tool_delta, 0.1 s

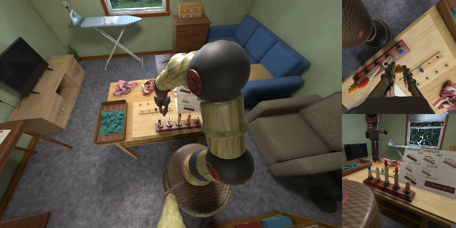R -55 711 448, -2 100 1, -89 -2 46, 19. Camera 925, 0 85 52, 100 0 0

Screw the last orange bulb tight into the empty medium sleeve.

R501463481502501459490
